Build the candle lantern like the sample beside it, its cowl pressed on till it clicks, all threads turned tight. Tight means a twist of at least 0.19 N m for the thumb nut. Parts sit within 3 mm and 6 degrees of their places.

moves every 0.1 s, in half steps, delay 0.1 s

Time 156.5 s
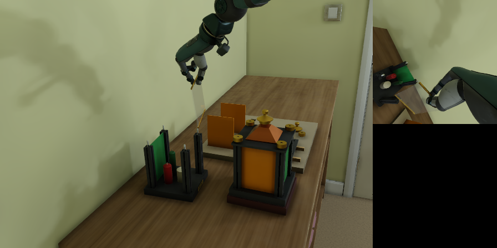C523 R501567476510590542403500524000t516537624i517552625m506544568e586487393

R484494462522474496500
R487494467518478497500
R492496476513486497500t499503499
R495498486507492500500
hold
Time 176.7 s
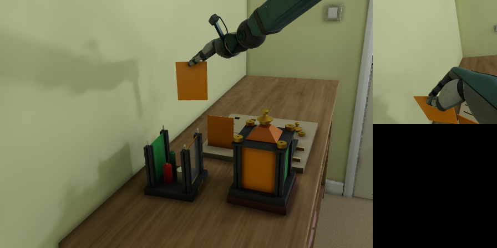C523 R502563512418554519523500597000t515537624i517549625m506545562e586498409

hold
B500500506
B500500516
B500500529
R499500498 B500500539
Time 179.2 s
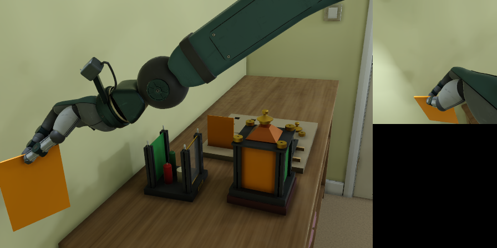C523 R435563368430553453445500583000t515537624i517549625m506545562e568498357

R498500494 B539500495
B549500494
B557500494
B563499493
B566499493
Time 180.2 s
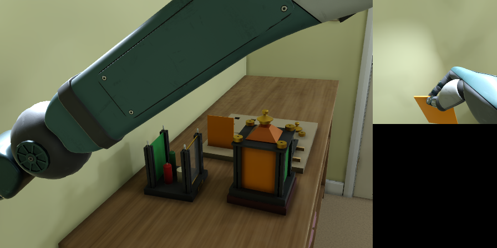C523 R409563321428554457449500586000t515537624i517549625m506545562e541498306

B537500496
B526500497
B514500498
B504500497
B499500491
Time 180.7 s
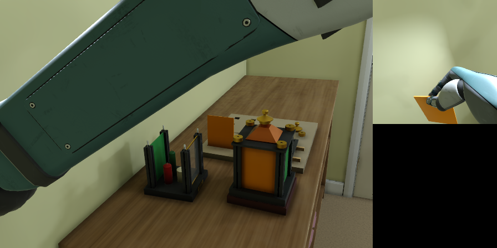C523 R404563313427554457450500586000t515537624i517549625m506545562e536498296

B499500482
B500500471
R500500500 B500500462
B500500453
R501498504 B500500446
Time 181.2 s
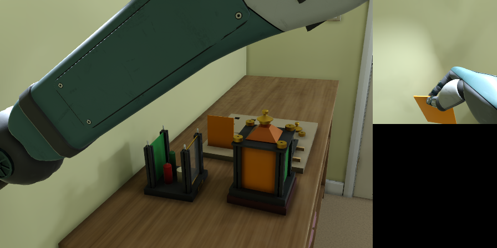C523 R408563336423554466460500591000t515537624i517550625m506545562e536498304

B500500439
R500500500 B500500433
R501500502500500500500 B500500427
B500500422
B500500419
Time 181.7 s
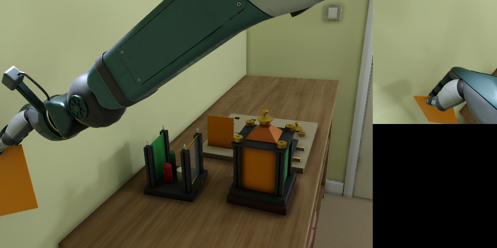C523 R423563384417554486484500599000t515537624i517550625m506545562e540498321

B500500417
B500500416
B500500416
B500500417
B500500419
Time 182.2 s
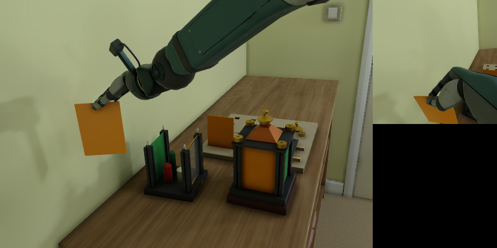C523 R458563435417554512514500599000t515537624i517550625m506545562e550498339

B500500423
B500500428
B500500433
B500500439
B500500447
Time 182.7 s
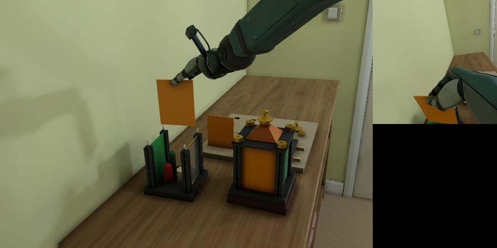C523 R498563467422554533539500592000t515537624i517550625m506545562e563498351

B500500455
R499498498 B500500464
B500500473
R499500498 B500500482
B500500491
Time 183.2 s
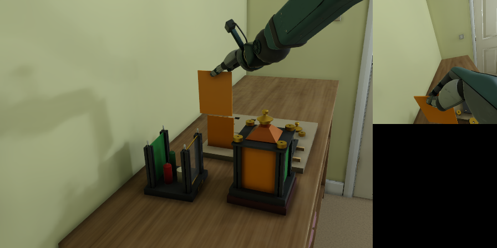C523 R520563479427554542550500586000t515537624i517550625m506545562e569498356

R499500498
hold
hold
hold
R490482503498500501500
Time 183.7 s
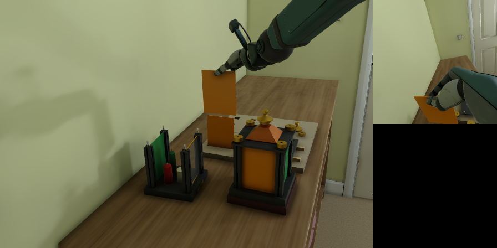C523 R520563479427554543551500586000t515537624i517550625m506545562e570498356

R473470508497498502500
R447484516495496504500
R427512523492494506500
R418526527492494506500
R424526525492496506500
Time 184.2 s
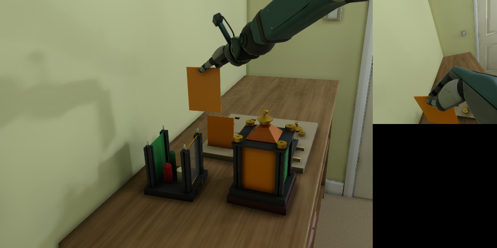C523 R506562484424553537547507588000t515537624i517550625m506545562e564505360

R436520519494496505500
R451516515496498505500
R464516509498498504500
R478518507
R488520504498500501500
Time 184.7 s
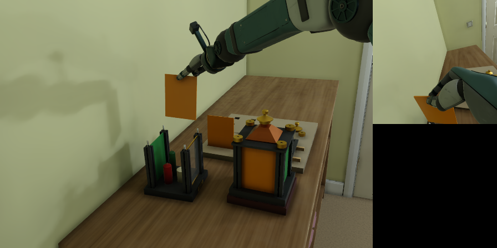C523 R493568487421552533545512589000t515537624i517550625m506545562e558516365

R494520502
R497512500
hold
hold
hold
hold
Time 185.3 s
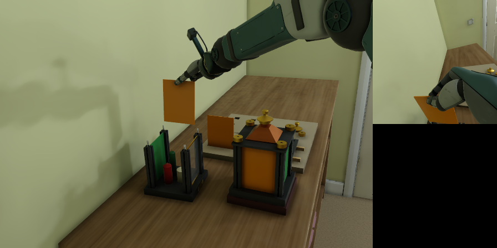C523 R492570487421552533545513588000t515537624i517550625m506545562e557517366

Rt503512496
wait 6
R504510502503500500500
R505518504505502504500
R504522502
R500520500
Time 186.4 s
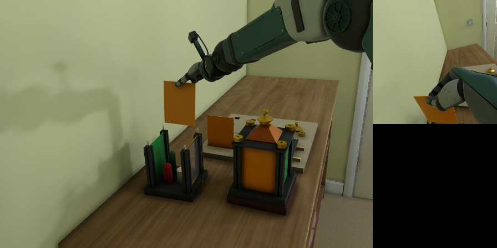C523 R493573488421550534545511588000t515537624i517550625m506545562e557518367

R500518500
R500516500
R502510499
hold
hold
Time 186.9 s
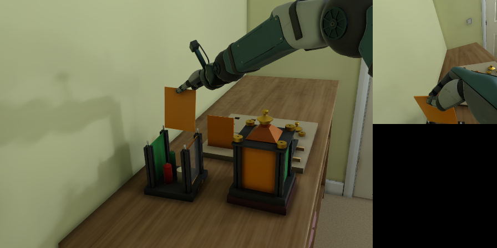C523 R493577488420550534545511588000t515537624i517550625m506545562e557520367

hold
hold
hold
hold
hold
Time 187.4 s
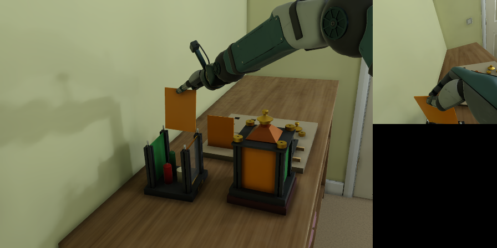C523 R493577488420550534545511588000t515537624i517550625m506545562e557520367

R500500500
hold
hold
R498500501
hold
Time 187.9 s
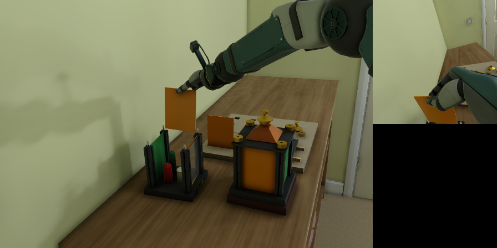C523 R493577488420550534545511588000t515537624i517550625m506545562e557520368

R498500501
hold
R500504500
R500508500
R502512499
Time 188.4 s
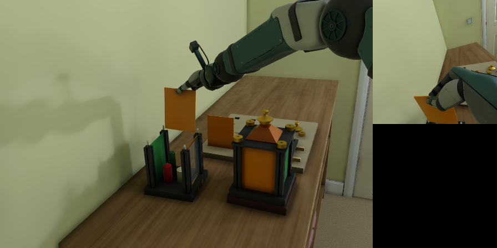C523 R493578488420550534545511588000t515537624i517550625m506545562e557521368

R502510499
R502510499
R502510499
hold
R500502500
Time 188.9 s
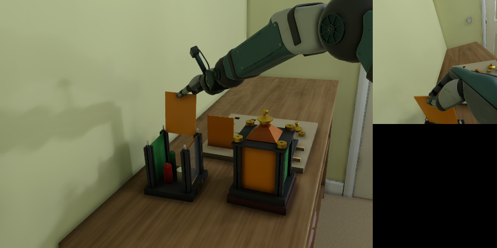C523 R493581488421550534545511588000t515537624i517550625m506545562e557522368

hold
R500500500
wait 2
R498504497
R492510493500498500500
R490514493
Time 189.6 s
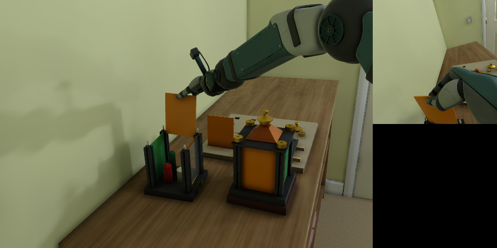C523 R493582488420550534545511589000t515537624i517550625m506545562e557522368

R490516493500498500500
R491520494499498496500
R495528496497496492500
R496544501495494486500
R497560502491492482500
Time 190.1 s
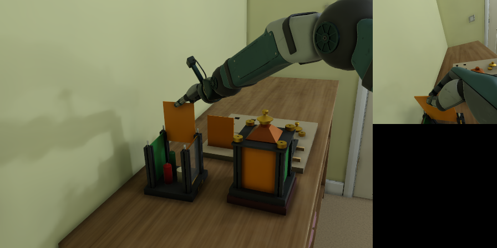C523 R491589487422555531543511590000t515537624i517550625m506545562e555526370

R497568502489490478500
R498570501490488477500
R500566500493492485500
R500560500497496492500
R500544500
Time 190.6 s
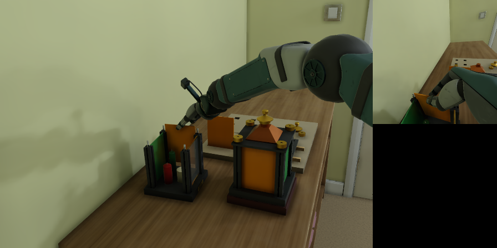C523 R491607487430568521538511592000t515537624i517550625m506545562e554540373

R499526498
R499512498
hold
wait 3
Rt501506498i500497499
Rt500499500i500501500
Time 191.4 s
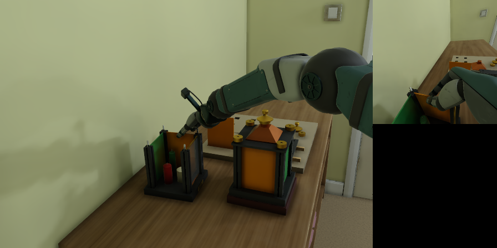C523 R491611487430568521538511592000t516537624i517551625m506545562e553542374

Rt500498500i500502501
Rt500496500i499504501
Rt500490500i498514500m500499503
Rt500491500i498517499m500499506
Rt500497500i498514499
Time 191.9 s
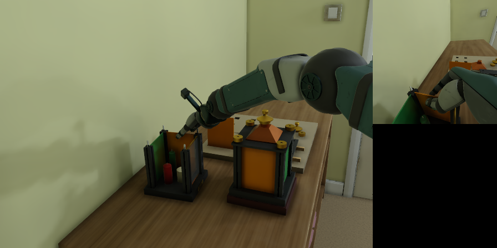C523 R490611487430568521538511592008t515529624i516560626m506544565e553542373

Rt500502500i500504500
R501492502i500498500m500498504
R503484500i500496500m500498504
R503470500i500497500m500499504
R500458500
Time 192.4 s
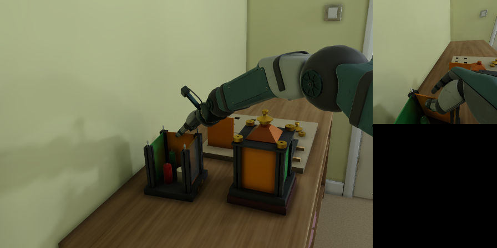C523 R491608487430568521538511592007t515531624i515564626m506542571e554540373

R513448500500502500500t500497500i500502500m500501502
R540440500504506502500
R568444501505510504500t500497500
R590454499506512505500m500501501
R601464501509514506500
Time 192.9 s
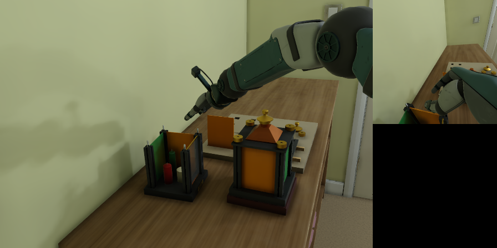C523 R503594487430566528543509590012t515528624i515566626m506543573e560524371

R607468502510516507500
R608470500509516506500
R607468499509516506500
R604468501511516504500
R601470501511516504500
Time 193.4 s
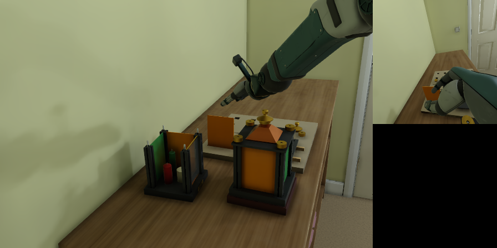C523 R531586488432558544555503583012t515528624i515566626m506543574e571511367

R590474502508514504500
R570480502507512502500
R544488502
R520494500
hold
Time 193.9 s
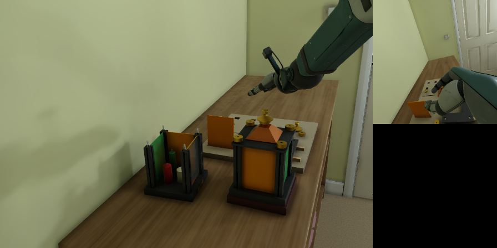C523 R547581489434555552562500578012t515528624i515566626m506543574e577506365

hold
hold
R500500500501500502500 B500500502
B500500508
R500500500500500500500 B500500518
B500500528
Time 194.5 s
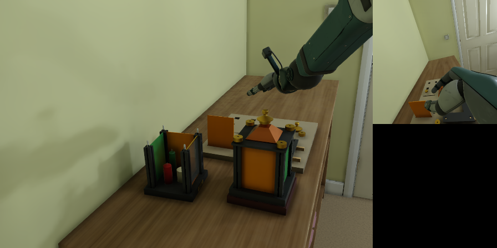C523 R543581487433554551560500580012t515528624i515566626m506543574e576506365

R497500500 B500500538
B500500546
B500500554
R499500498 B500500561
B500500568
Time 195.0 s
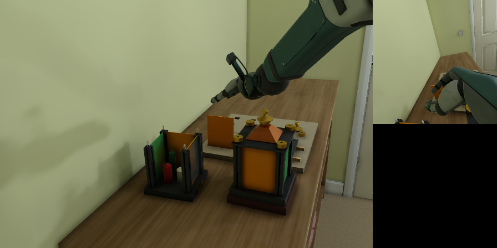C523 R510581474425554538545500589012t515528624i515566626m506543574e564506359

R499500498500500500500 B500500573
R499500498 B500500577
B500500581
B500500583
B500500584
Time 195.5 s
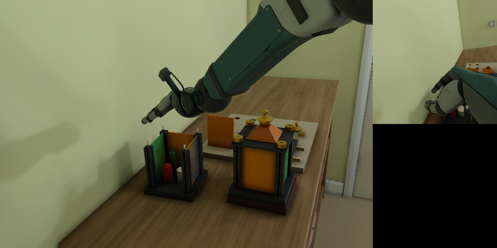C523 R464581440417554515518500598012t515528624i515566626m506543574e548506345

B500500583
B500500583
B500500580
B500500577
B500500572
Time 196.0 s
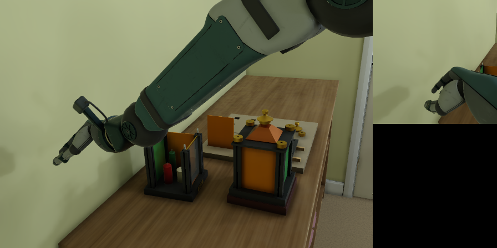C523 R428581392417554490489500599012t515528624i515566626m506543574e537506327

B500500566
B500500559
B500500552
R500500500 B500500544
R501500502 B500500535
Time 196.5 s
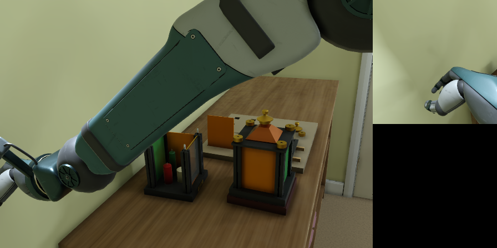C523 R412581354420554473468500595012t515528624i515566626m506543574e532506312

B500500526
B500500516
R500498503
B494500495
B483500483
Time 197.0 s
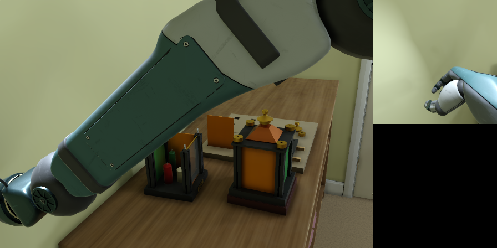C523 R410581345422554470464500593012t515528624i515566626m506543574e532506309

B469501469
R505500506 B458502457
R504500505 B448502448
B441503443
B436504437
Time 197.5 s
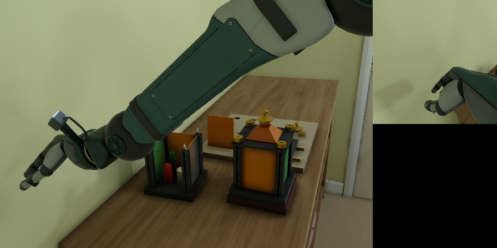C523 R433581395418555483479500598012t515528624i515566626m506543574e547506340

R502498503 B434504435
R500498500500500500500 B434504437
B437503440
R502500499 B443503444
B451503452
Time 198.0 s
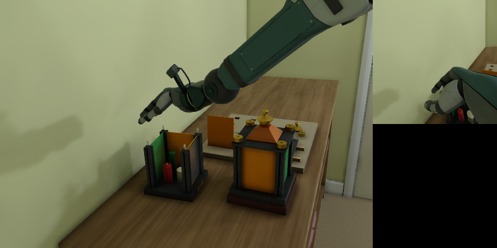C523 R479581459416554501502500600012t515528624i515566626m506543574e578506379

B461502461
R498500497 B472501474
B485501487
R495500496
hold
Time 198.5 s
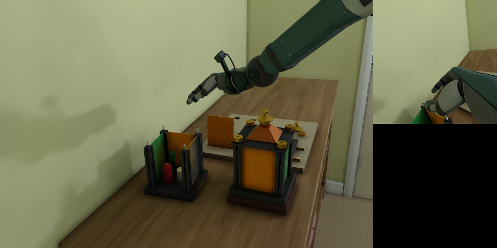C523 R499581480416554509510500599012t515528624i515566626m506543574e591506392

R499500498
hold
hold
hold
hold
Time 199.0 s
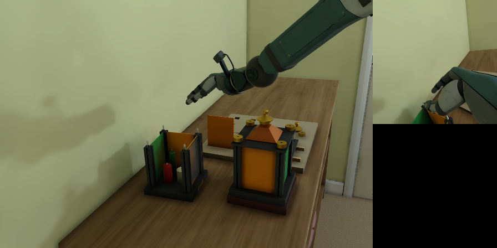C523 R499581479417554509510500599012t515528624i515566626m506543574e591506392

R509498516500502500500
R520500533500506500500
R532516551500508500500
R540534565500510500500
R544542574500512500500
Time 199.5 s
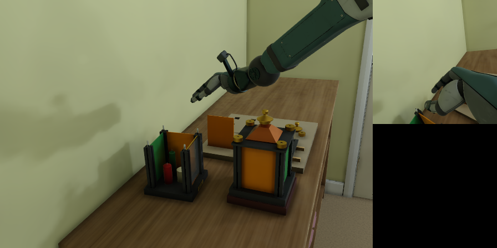C523 R505584489417555513516500599012t515528624i515566626m506543574e592511396

R545542576501512502500
R548542576501512502500
R548544576500512500500
R547544578500512500500
R548544576500512500500
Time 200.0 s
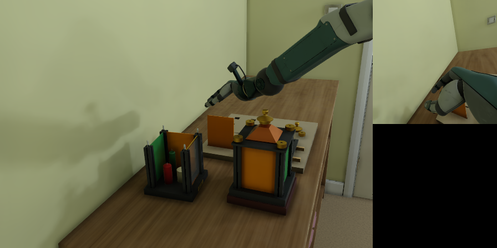C523 R516596510419554522526500597012t515528624i515566626m506543574e594524407

R546542573501510502500
R543540566501510502500
R530540545
R517536522500504500500
R509522508
